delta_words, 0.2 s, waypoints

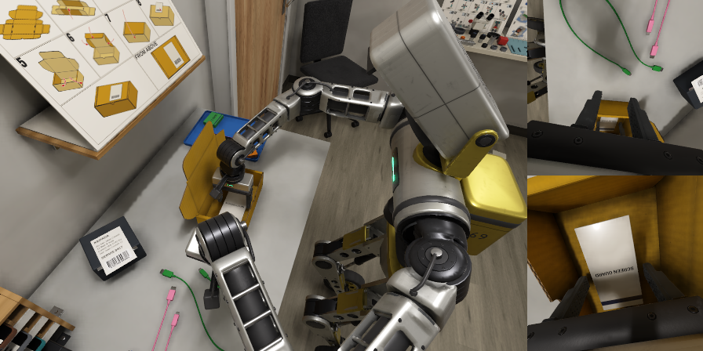R -59 739 533, 0 100 0, -97 0 25, 83. L -71 592 264, -11 96 24, -95 -17 25, 41. Base. Camera 770, 3 75 66, 100 -5 0

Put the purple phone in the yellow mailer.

R right 1 up 73 away 6 tipaway 0 L right 0 B499500500
